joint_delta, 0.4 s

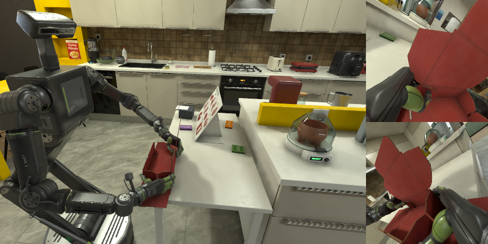R joints 9 22 -14 77 109 -49 -12, 477 -96 779, -9 97 -21, 99 10 3, 96, tips 15 -27 114, 21 122 113, 4 121 117, -12 121 112, -25 116 93. L joints 35 40 -63 82 129 -11 -4, 533 72 790, 2 -92 -40, -100 -3 1, 3, tips 17 -46 118, 21 -64 124, 4 -66 123, -12 -69 121, -27 -68 109. Torso joints 394. Base. Camera 630 -802 1394, -5 90 -43, 100 7 2

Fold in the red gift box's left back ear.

R496485500466517487506500t500514506i500495502m500492503r499499501l497499502 L503498497496499497502497t499489496i499523492m501514496r500505500l500502500 B500500500
